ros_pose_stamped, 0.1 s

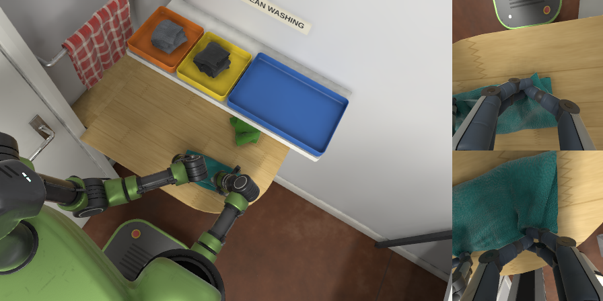R 455 -152 33, 1 9 -100, -14 -99 -9, 0, tips 0 0 139, 12 6 145, -12 1 143. L 430 -6 31, 1 -6 -100, 22 97 -5, 0, tips 0 4 140, 12 0 142, -12 -10 145. Base. Camera 118 -215 1284, 37 9 -93, 50 -86 11
right_pose: {position: {x: 0.4549, y: -0.1521, z: 0.0329}, orientation: {x: -0.997, y: 0.069, z: -0.002, w: 0.043}}
right_gripper: {position: 0.0000}
right_thumb: {thumb_x: 0.0000, thumb_y: 0.0003, thumb_z: 0.1392}
right_index: {index_x: 0.0115, index_y: 0.0061, index_z: 0.1451}
right_middle: {middle_x: -0.0115, middle_y: 0.0008, middle_z: 0.1430}
left_pose: {position: {x: 0.4295, y: -0.0062, z: 0.0307}, orientation: {x: 0.110, y: 0.993, z: -0.029, w: 0.008}}
left_gripper: {position: 0.0000}
left_thumb: {thumb_x: 0.0000, thumb_y: 0.0041, thumb_z: 0.1402}
left_index: {index_x: 0.0115, index_y: -0.0005, index_z: 0.1418}
left_middle: {middle_x: -0.0115, middle_y: -0.0098, middle_z: 0.1448}
base: {forward: 0.0000, left: 0.0000, turn_left: 0.000}

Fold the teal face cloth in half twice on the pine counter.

right_pose: {position: {x: 0.4505, y: -0.1490, z: 0.0273}, orientation: {x: -0.996, y: 0.064, z: 0.002, w: 0.061}}
right_thumb: {thumb_x: 0.0000, thumb_y: 0.0159, thumb_z: 0.1298}
right_index: {index_x: 0.0115, index_y: -0.0135, index_z: 0.1343}
right_middle: {middle_x: -0.0115, middle_y: -0.0133, middle_z: 0.1349}
left_pose: {position: {x: 0.4262, y: -0.0066, z: 0.0252}, orientation: {x: 0.106, y: 0.993, z: -0.050, w: 0.007}}
left_thumb: {thumb_x: 0.0000, thumb_y: -0.0138, thumb_z: 0.1293}
left_index: {index_x: 0.0115, index_y: 0.0103, index_z: 0.1354}
left_middle: {middle_x: -0.0115, middle_y: 0.0097, middle_z: 0.1353}
base: {forward: -0.0002, left: -0.0001, turn_left: 0.000}
